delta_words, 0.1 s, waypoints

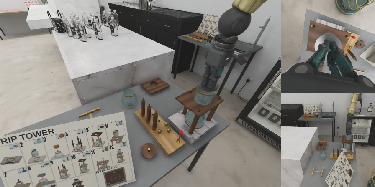R 296 321 466, 0 100 1, -84 1 -55, 8. Camera 1382, 0 64 77, 100 0 0

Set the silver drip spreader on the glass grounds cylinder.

R down 7 near 1 tipaway 0 close 8
